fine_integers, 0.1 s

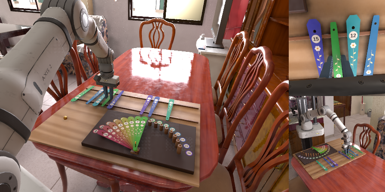R 675 304 29, 0 0 -100, -27 96 0, 19. Base. Camera 76 -258 513, 75 43 -51, 51 -86 3
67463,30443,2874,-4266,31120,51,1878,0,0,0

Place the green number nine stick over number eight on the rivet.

67479,30447,3241,-4263,31106,56,1372,-14,0,0
